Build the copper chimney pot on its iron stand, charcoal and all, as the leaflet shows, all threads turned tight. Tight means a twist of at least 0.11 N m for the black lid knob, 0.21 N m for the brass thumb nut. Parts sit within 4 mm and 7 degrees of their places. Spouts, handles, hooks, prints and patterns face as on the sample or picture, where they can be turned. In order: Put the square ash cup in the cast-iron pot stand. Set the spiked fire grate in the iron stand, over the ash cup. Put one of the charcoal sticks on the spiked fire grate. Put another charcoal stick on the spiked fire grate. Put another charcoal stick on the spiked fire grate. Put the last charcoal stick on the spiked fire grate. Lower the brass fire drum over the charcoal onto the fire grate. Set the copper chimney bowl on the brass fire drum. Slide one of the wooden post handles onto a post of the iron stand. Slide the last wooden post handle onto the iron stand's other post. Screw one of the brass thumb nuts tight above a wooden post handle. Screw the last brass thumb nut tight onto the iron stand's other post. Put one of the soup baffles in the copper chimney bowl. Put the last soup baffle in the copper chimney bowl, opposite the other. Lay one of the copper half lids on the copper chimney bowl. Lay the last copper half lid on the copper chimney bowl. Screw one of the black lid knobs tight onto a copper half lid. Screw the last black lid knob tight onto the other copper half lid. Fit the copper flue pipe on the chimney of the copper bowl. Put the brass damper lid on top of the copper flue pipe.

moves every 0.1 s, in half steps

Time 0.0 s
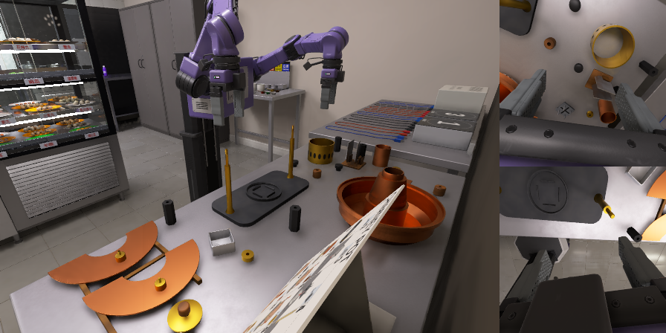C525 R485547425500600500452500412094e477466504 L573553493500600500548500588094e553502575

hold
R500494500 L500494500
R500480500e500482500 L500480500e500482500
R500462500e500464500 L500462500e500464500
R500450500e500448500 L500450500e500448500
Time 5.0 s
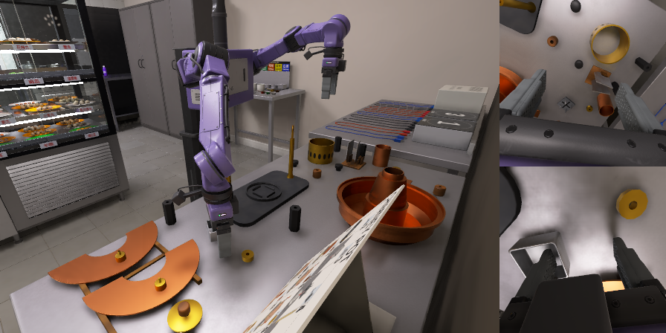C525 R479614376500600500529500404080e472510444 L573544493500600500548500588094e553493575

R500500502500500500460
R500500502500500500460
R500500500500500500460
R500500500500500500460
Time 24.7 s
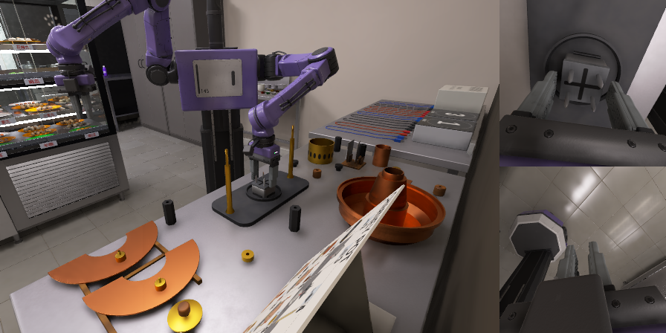C525 R364551458500600499402500480018e419457508 L509602437500600501428500570068e564515491

L520418500
L544422498
L568440498
L572464498
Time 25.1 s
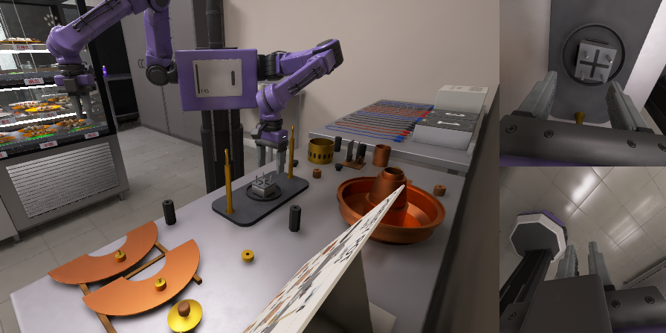C525 R364551458500600499402500480018e419457508 L517590437500600500428500570068e569509495

L562482499
L538492501500500500500
hold
hold
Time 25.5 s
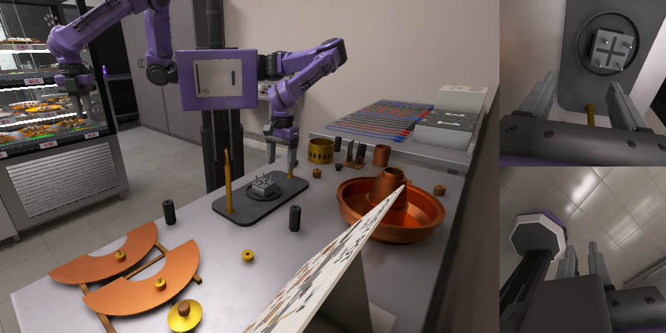C525 R365551458500600499402500480018e419457508 L523588437500600500428500570068e573507499

L502500500500500500478
hold
hold
hold
hold
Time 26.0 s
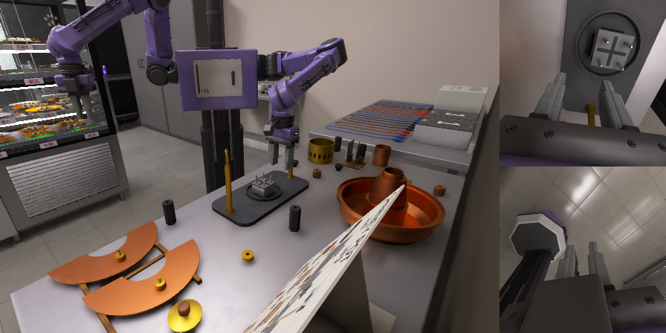C525 R365551458500600499402500480018e419457508 L523589437500600500428500570046e574507499

hold
B504500500
B514500500
B529500500
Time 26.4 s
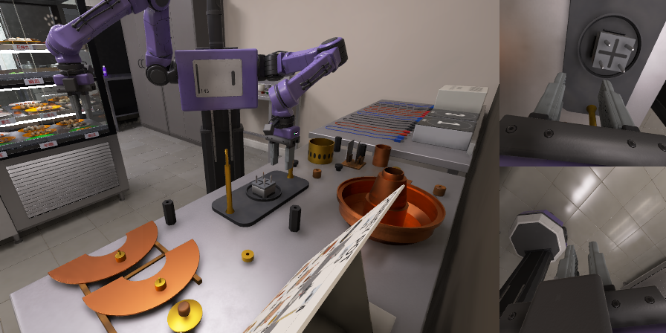C525 R365551455500600499402500480018e420457506 L523588435500600500428500570046e574507497

B543500499
B554500499
B560500499
B561500499
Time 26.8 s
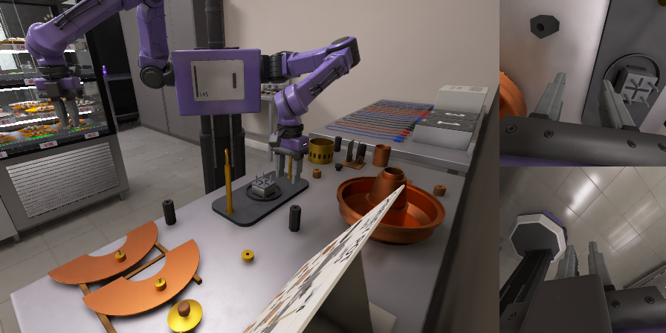C525 R367551432500600499402500480018e422457486 L526589411500600500428500570046e576507476

B558500499
B550500499
B538500499
B522500499
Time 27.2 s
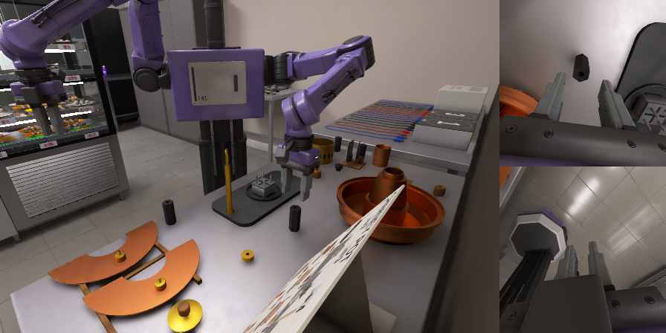C525 R369552412500600500402500480018e424457465 L527589391500600501428499570046e578507455

hold
hold
hold
hold
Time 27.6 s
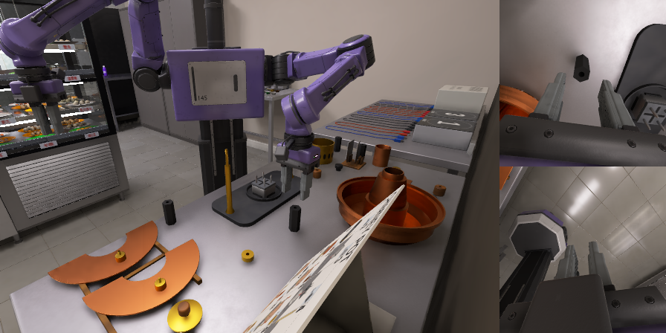C525 R369551414500600499402500480018e424457463 L527588392500600500429500570046e578507453

hold
hold
hold
hold
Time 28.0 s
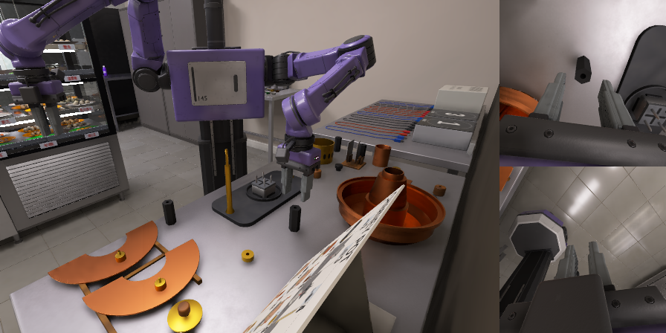C525 R369551413500600499402500480018e424457463 L527589391500600500429500570046e578507453

hold
hold
hold
L502518502500498500500
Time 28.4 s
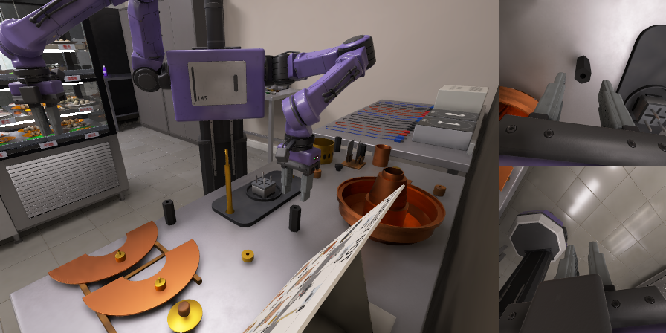C525 R369551413500600499402500480018e424457463 L527589391500600500429500570046e578507453

L502534506
L505550508
L504554504500498500500
L502554502
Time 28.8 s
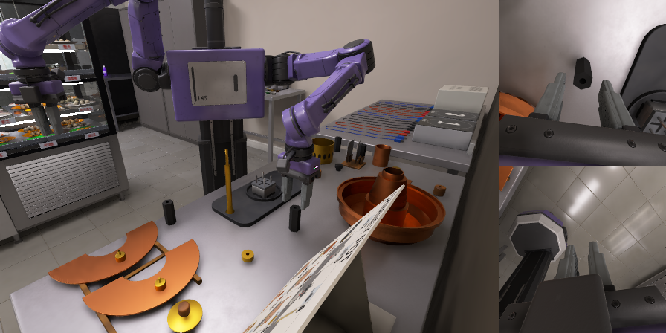C525 R369551413500600499402500480018e424457463 L528596392500600500428500569046e578510452

L500548500
L500538502
L500526502
hold
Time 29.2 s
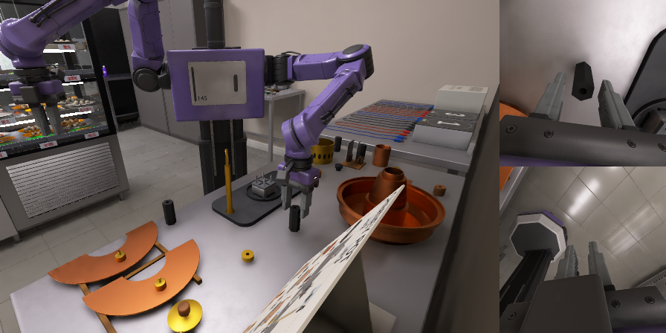C525 R369551413500600499402500480018e424457463 L528602392500600500427500569046e577514451

L500506500
hold
L500500500500500500460
L500500500500500500460
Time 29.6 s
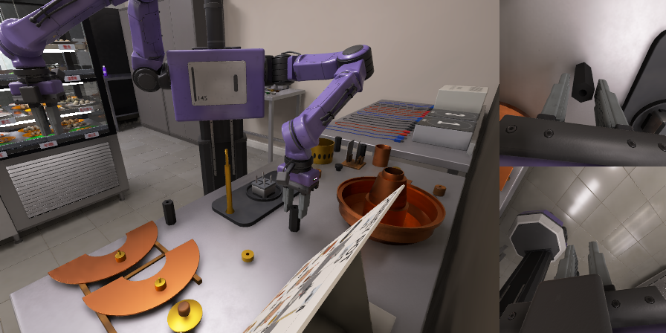C525 R369551413500600499402500480018e424457463 L528603392500600500427500569025e577514451

L500500500500500500465
hold
L498496500
L495474506
L485448515
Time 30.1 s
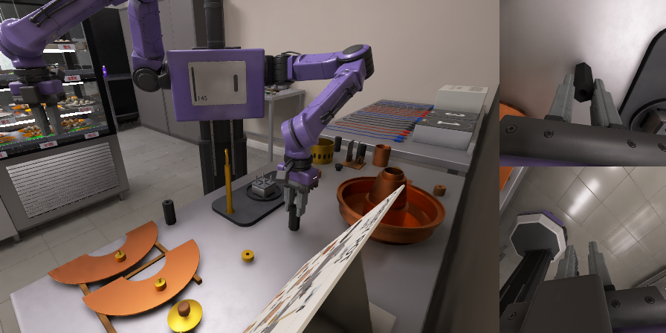C525 R369551413500600499402500480018e424457463 L527601393500600500427500569025e577514451

L461434541500498500500
L437432565
L419442587500496500500
L409448594
